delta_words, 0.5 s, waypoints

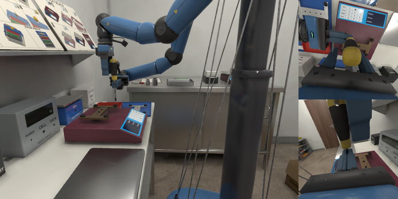R -169 151 891, -7 5 -100, -100 0 7, 5. L -200 90 888, 0 100 0, -7 0 -100, 60. Base. Camera 363, 0 25 97, 100 1 0

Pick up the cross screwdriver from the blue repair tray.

R left 31 away 3 tipaway 0 close 5 L right 0 tipaway 0 B500500500
